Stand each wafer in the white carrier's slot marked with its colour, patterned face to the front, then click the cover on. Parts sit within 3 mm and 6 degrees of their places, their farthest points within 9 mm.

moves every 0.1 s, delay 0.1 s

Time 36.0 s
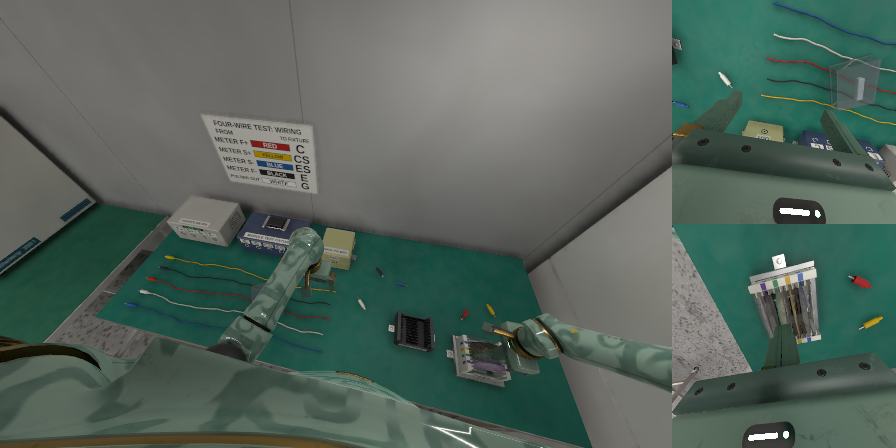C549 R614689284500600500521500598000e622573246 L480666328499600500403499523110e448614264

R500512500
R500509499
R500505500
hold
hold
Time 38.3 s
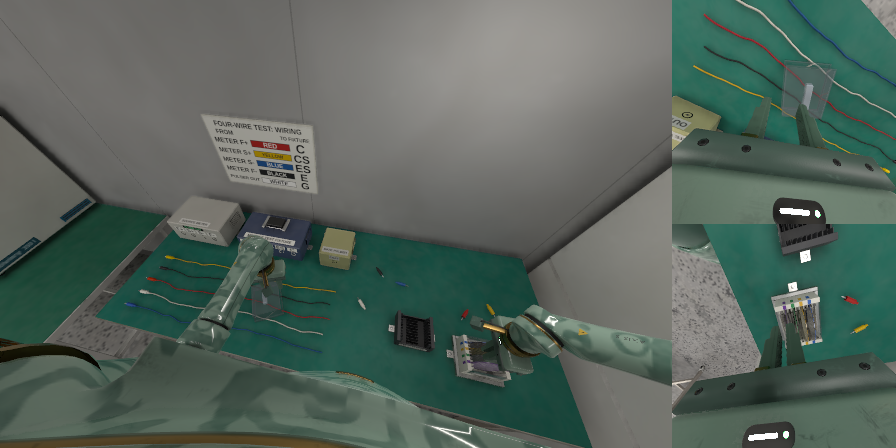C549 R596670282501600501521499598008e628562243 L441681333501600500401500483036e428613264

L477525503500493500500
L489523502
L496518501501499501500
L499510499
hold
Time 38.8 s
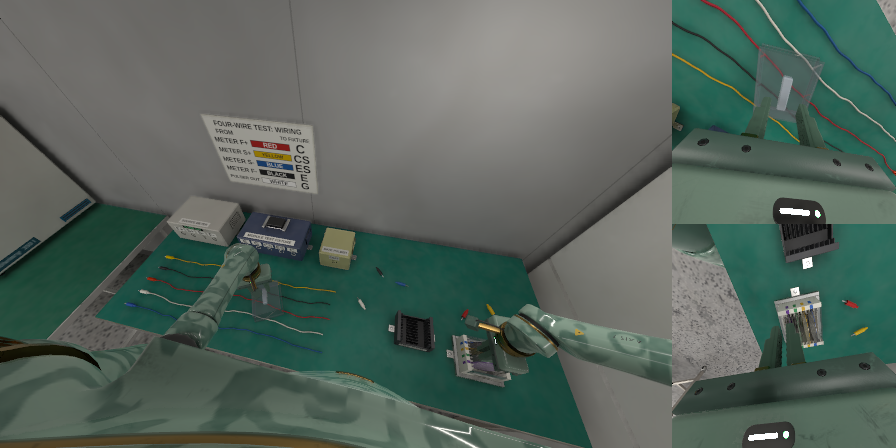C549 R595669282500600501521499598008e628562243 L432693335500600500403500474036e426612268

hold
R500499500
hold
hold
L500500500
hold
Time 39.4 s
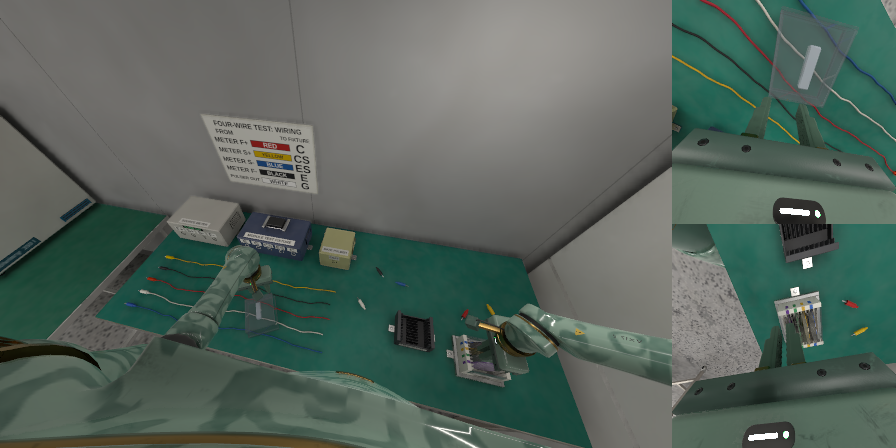C549 R595669282500600501521499598008e628562243 L432693335500600500403500475036e426612267

L500500499
L499501494
L498502488500499500500
L496504478
L494507472500498499500
L494510474e490501478
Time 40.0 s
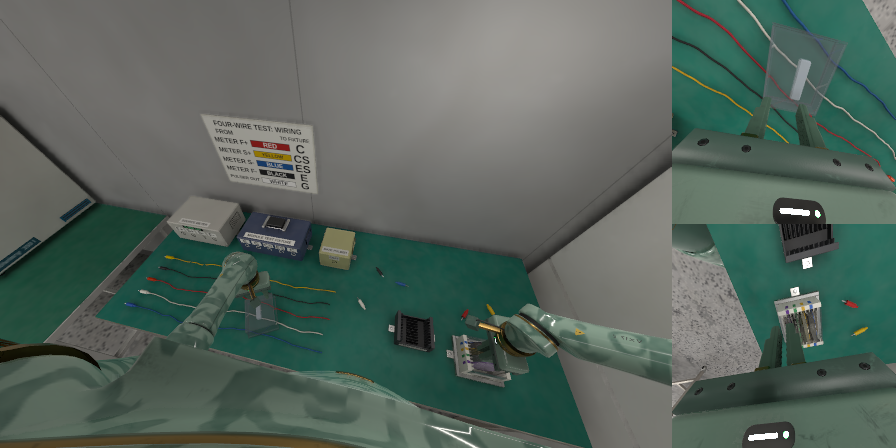C549 R595669282500600501521499598008e628562243 L431695326500600500404500473036e424613259

L496511482
L498513491
L500514496
L500513499
L501511500
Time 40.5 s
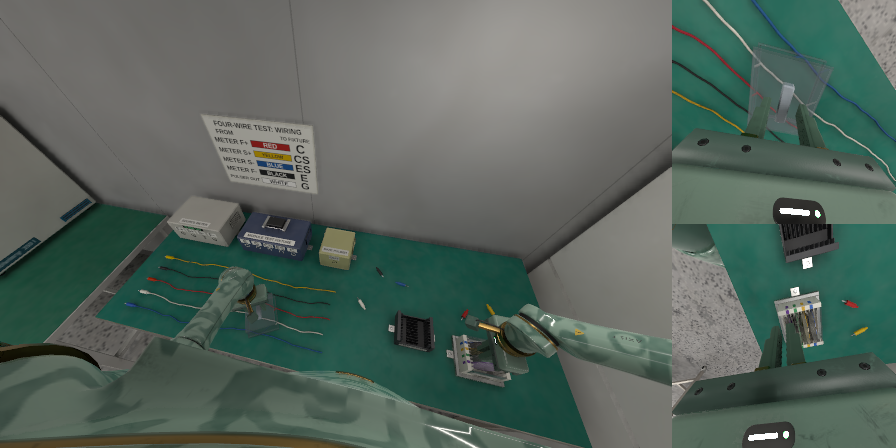C549 R595669282500600501521499598008e628562243 L429702321501600500404501472036e422613258

L500506500
L500502500
hold
L500500500500500500474
hold
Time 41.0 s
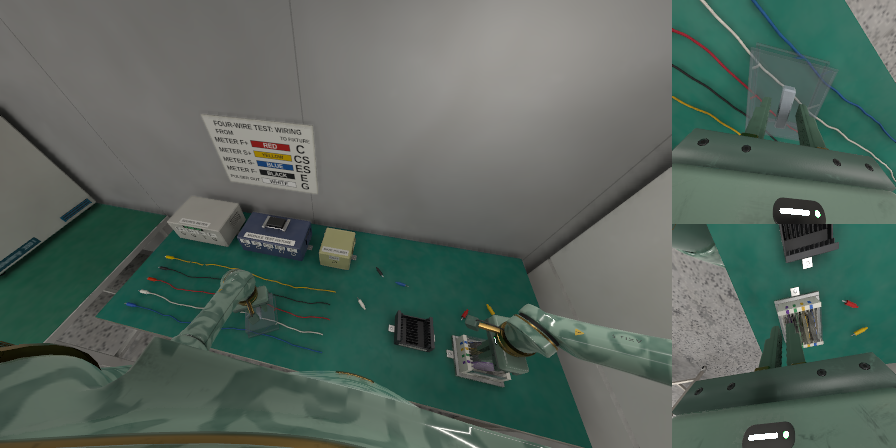C549 R595669282500600501521499598008e628562243 L429703321501600500404501472030e423613259

hold
hold
hold
L500499500500500500495
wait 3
L500493500
L500485500
L500473499
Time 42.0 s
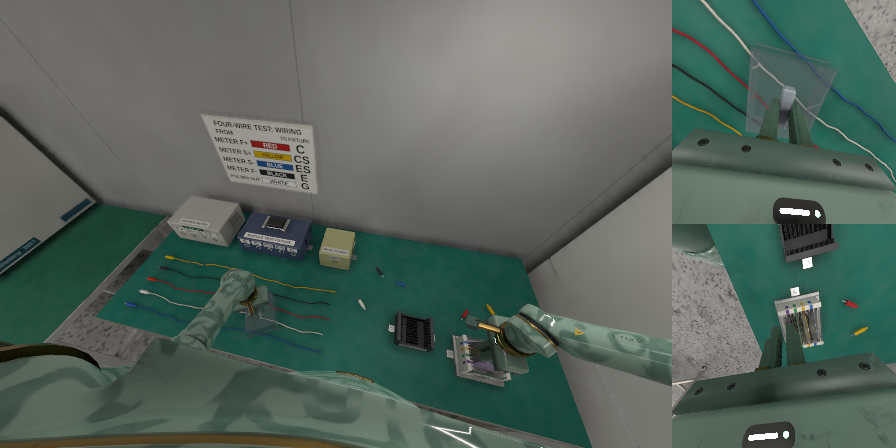C549 R595669282500600501521499598008e628562243 L430701321501600500404501472015e422613257

L500463499
L499455499
L500453499
L500454500
L499458500
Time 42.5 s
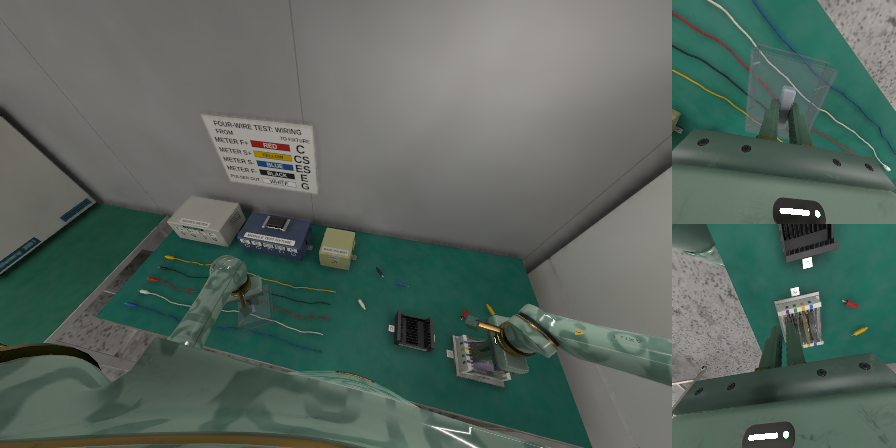C549 R595669282500600501521499598008e628562243 L430680321501600500404501472015e421614250

L499468500
L500480500
L500490500
hold
hold
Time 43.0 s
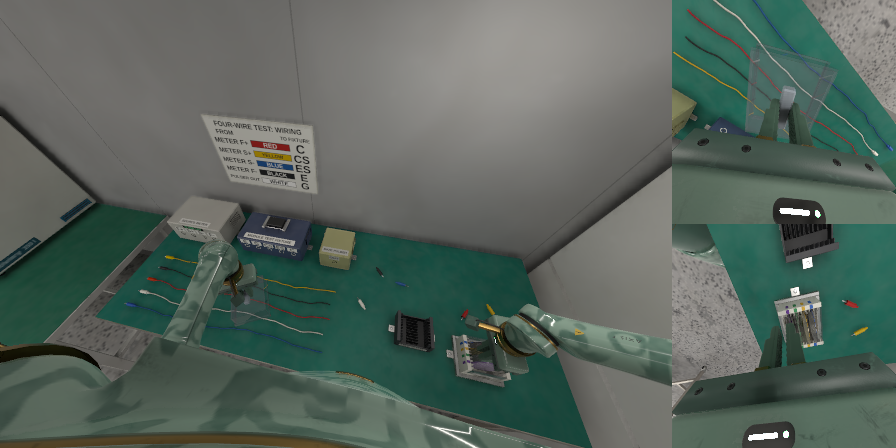C549 R595669282500600501521499598008e628562243 L429668321501600500404501472015e422614250

hold
B501499498
B501495491
L501499500 B501491481
L502499500500500501500 B502486469
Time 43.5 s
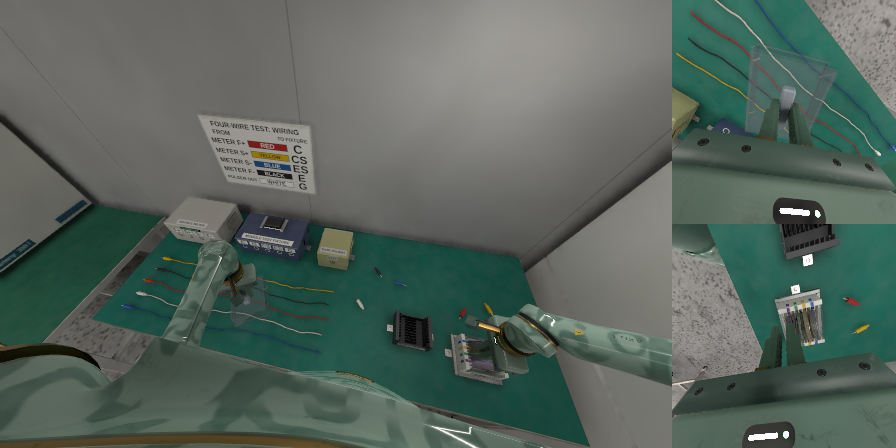C549 R595669282501600501521499598008e629562243 L430669321501600500404501472015e423614249

B503481459
B503477449
B503473441
B503470434
B503467429
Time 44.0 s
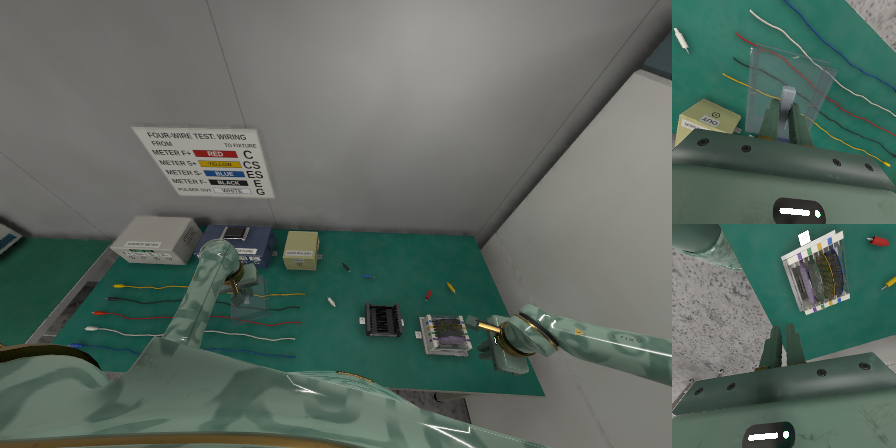C549 R595669282501600501521499598008e628562243 L430669321500600500404500472015e423614250

B503465423
B503463420
B503463418
B503463418
B504463419
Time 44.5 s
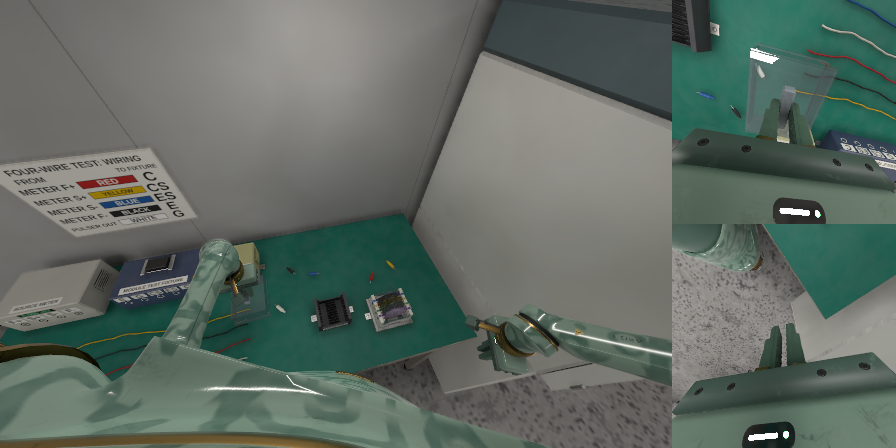C549 R595669282500600501521499598008e628562243 L429668321500600500404500472015e422614250

B504464422
B503466426
B503469432
B503472438
B503475446
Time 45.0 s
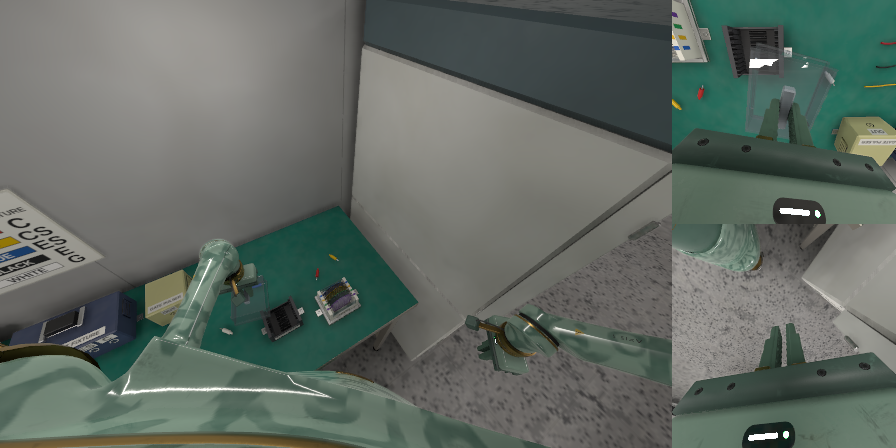C549 R594669282500600501521499598008e627562243 L429668321500600500404500472015e422614250

B502479455
B502484464
B502488474
B501493485
hold
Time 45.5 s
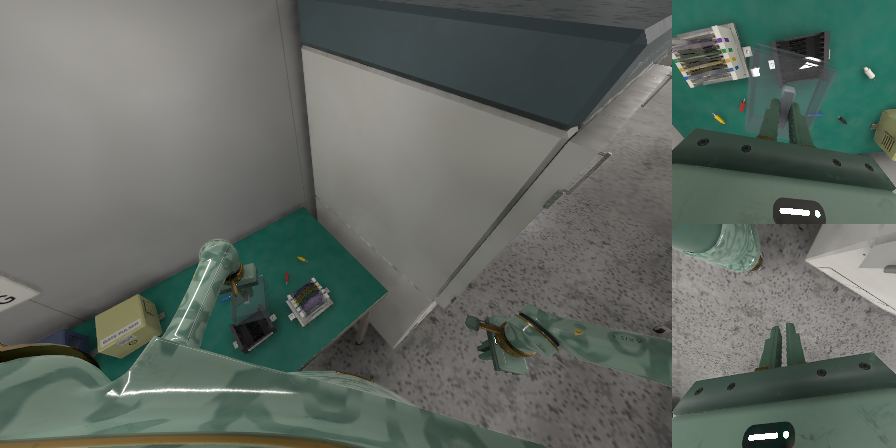C549 R594669282500600501521499598008e627562243 L429668321500600500404500472015e422614250

hold
hold
hold
hold
L509499502500507500500
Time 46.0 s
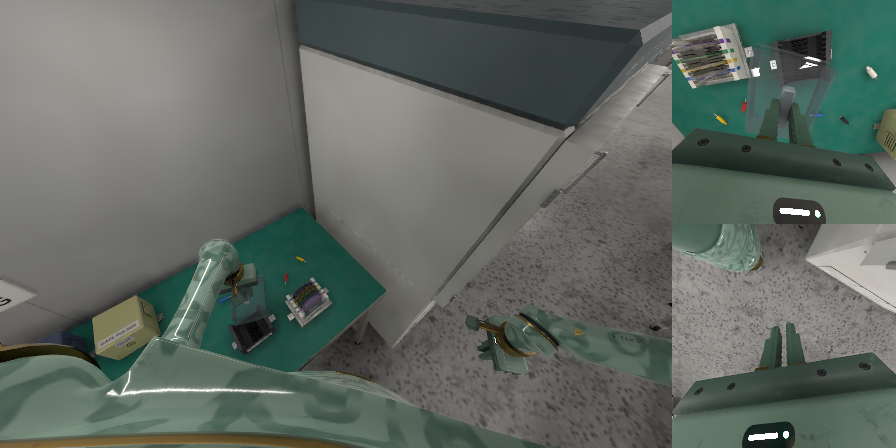C549 R595669282500600501521499598008e628562243 L429668321500600500404500472015e422614250

L518500506500515500500
L532501511500526500500
L545500515500536500500
L553500516501542500500
L555500517501543500500
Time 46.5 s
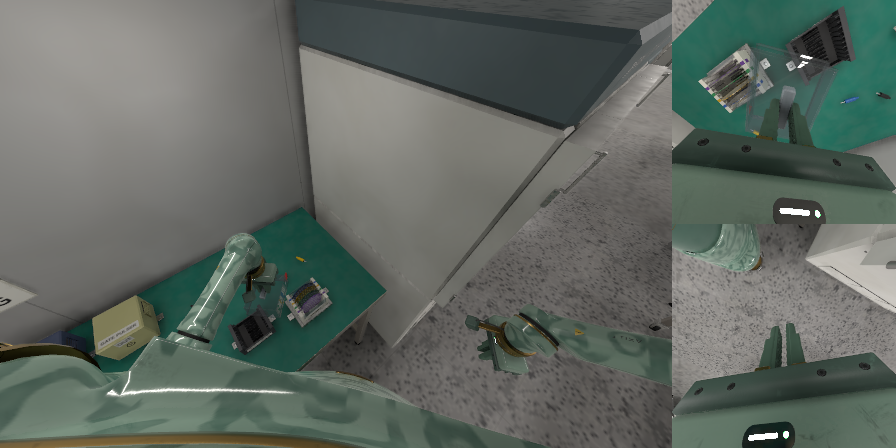C549 R595669282500600501521499598008e628562243 L448669327500600500403500523015e425614259

L554502517500543500500
L551505516500541499500
L538514512500531499500
L523524507501519499500
L511526503501508499500
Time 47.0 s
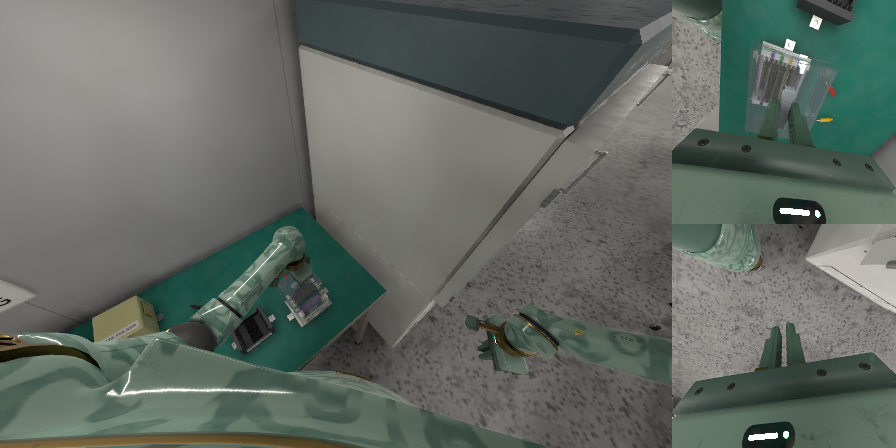C549 R595669282500600501521499598008e628562243 L470675334499600500435500576015e432611273

L503521501
L500512499
L499504499500500500500
hold
hold
L500499500
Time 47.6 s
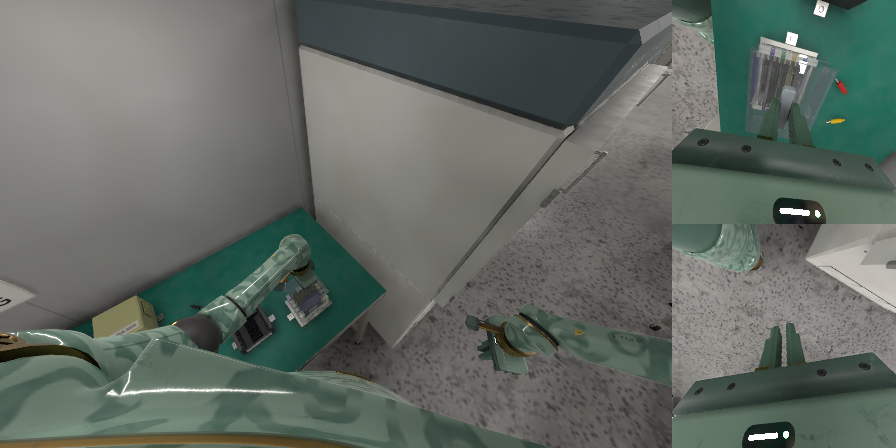C549 R595669282500600501521499598008e628562243 L471681334500600500436500577015e434610275

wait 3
L501505498
L501510497
L501512497
L501511499
L500510500
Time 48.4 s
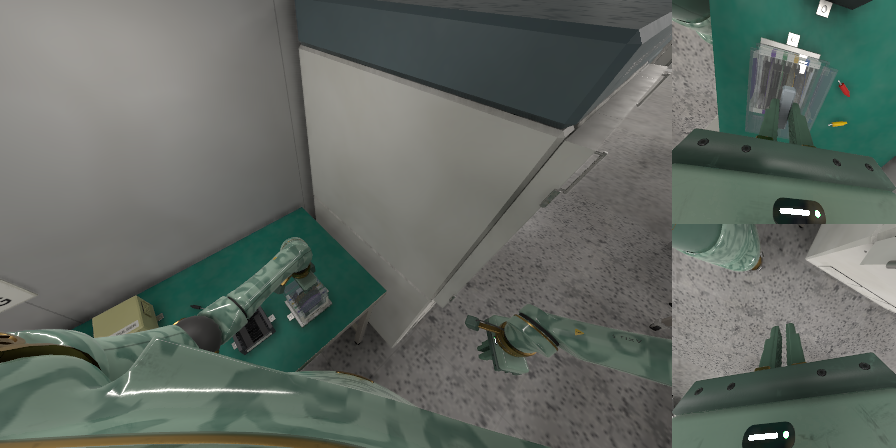C549 R595669282500600501521499598008e628562243 L471685333500600500436500577015e435610275

L500509500
L500509499
L500510499
L499514499
L499516499
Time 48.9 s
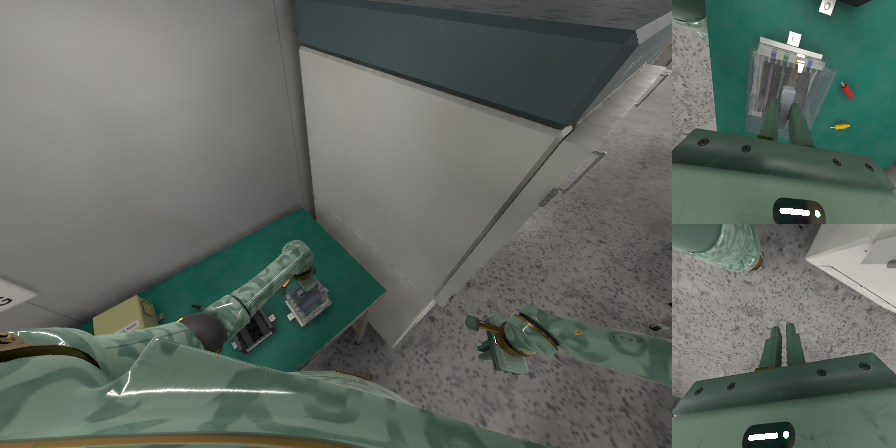C549 R595669283500600501521499598008e628562244 L472688335499600500436500577015e436610278

L499517499
hold
L499516499
hold
L499515499
L499511499
L499506499
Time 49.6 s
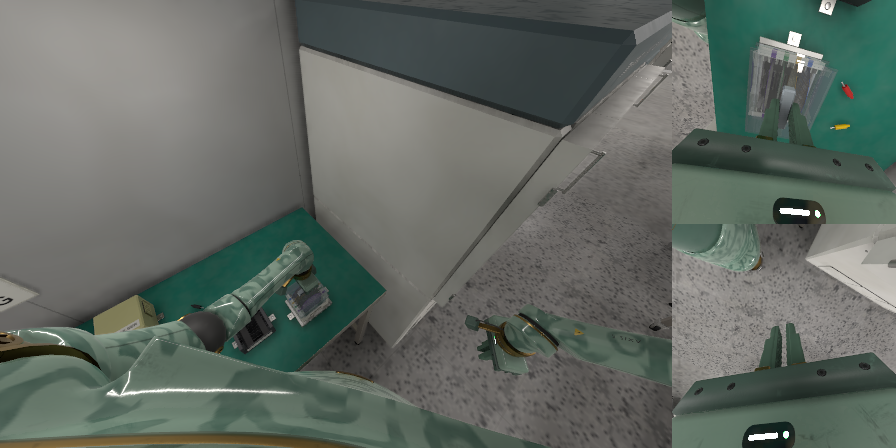C549 R595669283500600501521499598008e628562245 L472688335499600500436500577015e436610278

L499502499
L499498499
L499497499
hold
hold
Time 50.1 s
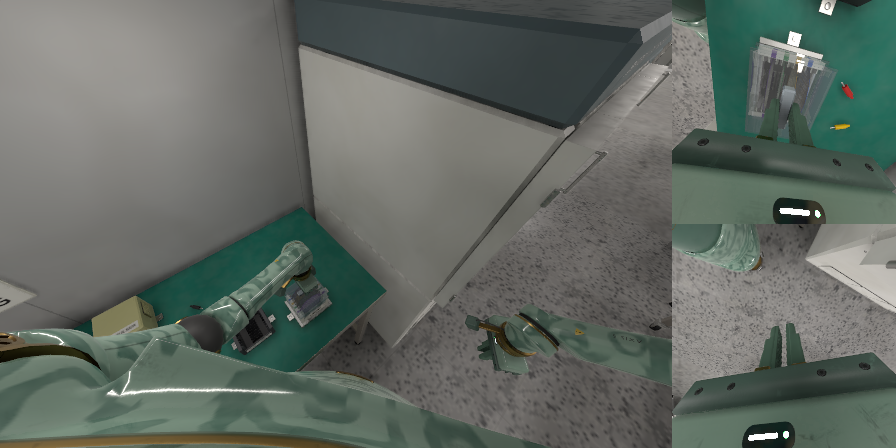C549 R595669282500600501521499598008e628562243 L471687333500600500436500577015e435610275

hold
L500498500
hold
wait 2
L500500499
L500502499500500500522
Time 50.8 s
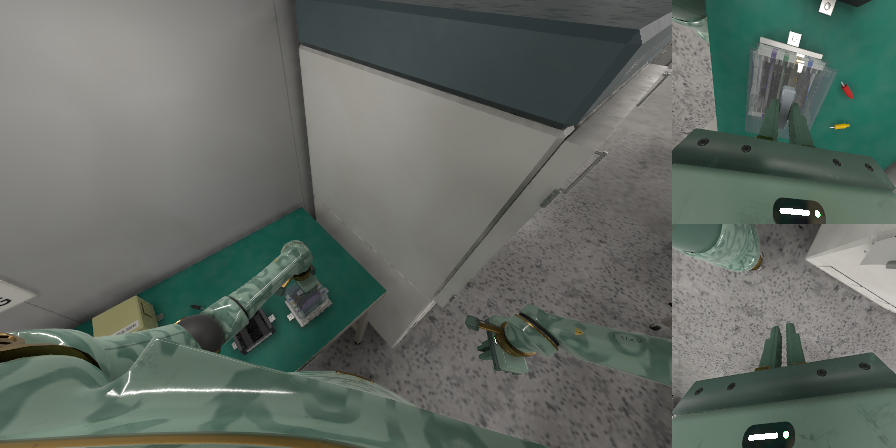C549 R595669282500600501521499598008e628562243 L471687334500600500436500577015e435610275

hold
hold
hold
L500499500
L500491500
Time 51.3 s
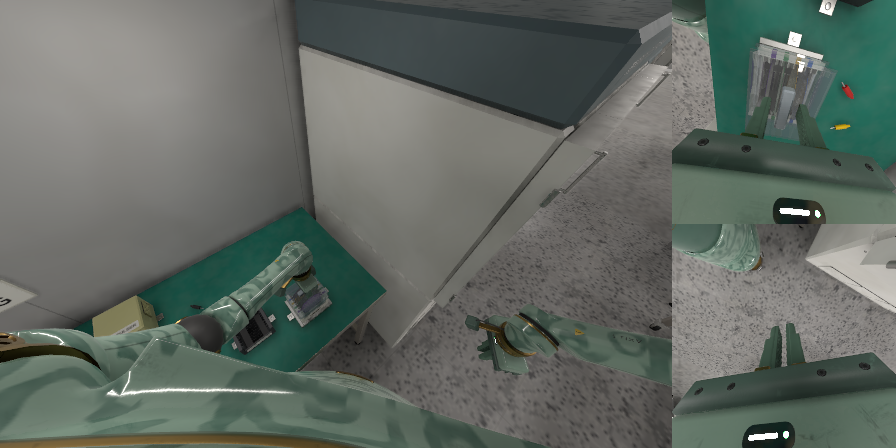C549 R595669282500600501521499598008e628562243 L471688333500600500436500577037e435610275

L500481500
L499467499
L499457499
L499462499
L500474500
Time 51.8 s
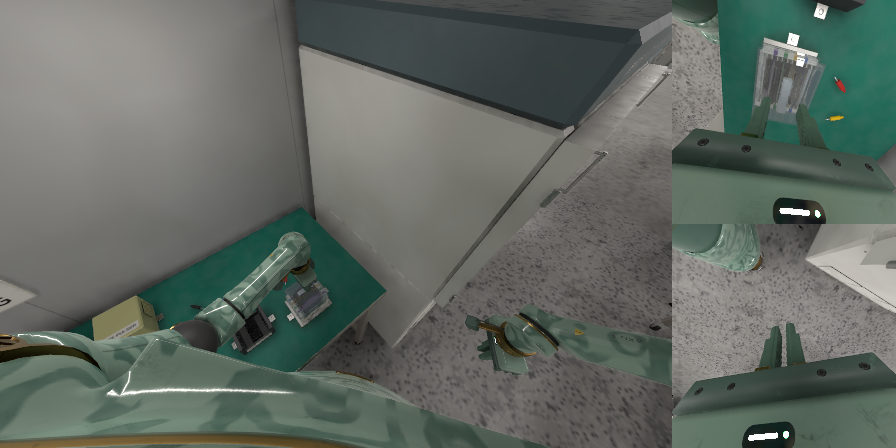C549 R595669282500600501521499598008e628562243 L471673333500600501436500577037e433611272

L500486500
hold
hold
hold
hold
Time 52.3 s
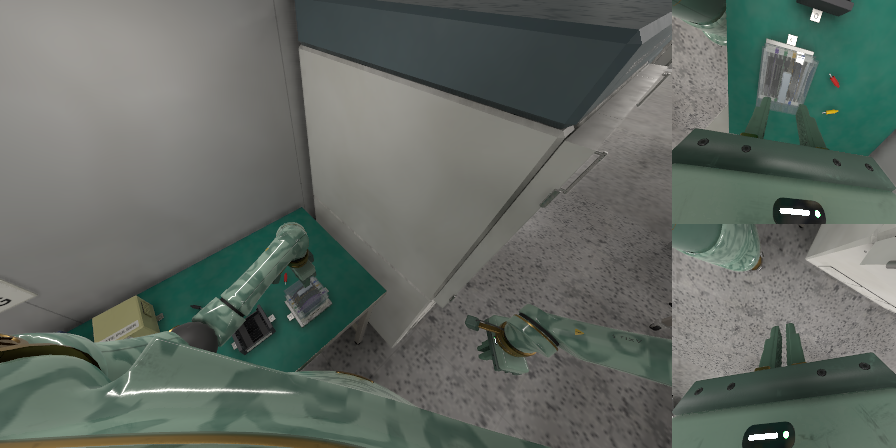C549 R595669282500600501521499598008e628562243 L471668333500600500436500577037e433611272

hold
hold
hold
hold
hold
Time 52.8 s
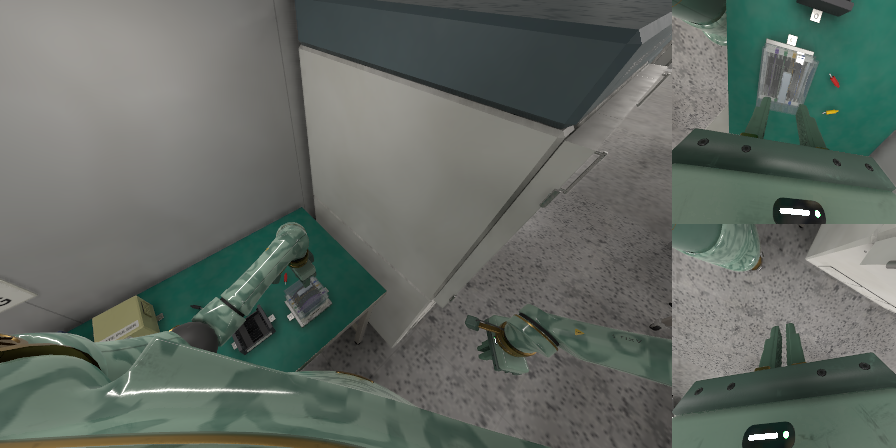C549 R595669282500600501521499598008e628562243 L471668333500600500436500577037e433611272

done
